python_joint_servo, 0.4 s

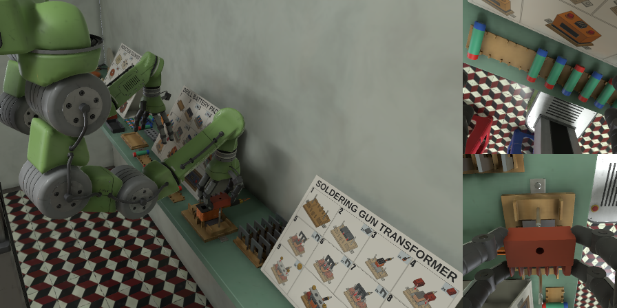R joints -14 -16 66 62 130 145 -43, 471 -72 125, -1 12 -99, -100 -2 0, 53, tips 19 -34 146, 18 35 146, -18 35 146, -18 -34 146. L joints 26 -22 83 52 121 146 -152, 439 371 150, 0 0 -100, 39 -92 0, 126, tips 18 74 147, 18 -74 147, -18 -74 147, -18 74 147. Torso joints 743. Base. Camera -22 -911 787, 47 75 -47, 86 -51 6
right.servo_j([-0.236, -0.276, 1.161, 1.087, 2.262, 2.533, -0.748])
right.gripper.move(0.053)
right.move_thumb(0.019, -0.034, 0.146)
right.move_index(0.018, 0.035, 0.146)
right.move_middle(-0.018, 0.035, 0.146)
right.move_ring(-0.018, -0.034, 0.146)
left.servo_j([0.451, -0.388, 1.441, 0.901, 2.120, 2.549, -2.646])
left.gripper.move(0.126)
left.move_thumb(0.018, 0.074, 0.147)
left.move_index(0.018, -0.074, 0.147)
left.move_middle(-0.018, -0.074, 0.147)
left.move_ring(-0.018, 0.074, 0.147)
torso.move(0.743)
base.move(0.000, 0.000, 0.000)

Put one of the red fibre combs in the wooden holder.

right.servo_j([-0.237, -0.266, 1.135, 1.093, 2.277, 2.513, -0.733])
right.gripper.move(0.038)
right.move_thumb(0.018, -0.001, 0.134)
right.move_index(0.018, -0.012, 0.125)
right.move_middle(-0.018, -0.012, 0.125)
right.move_ring(-0.018, 0.012, 0.126)
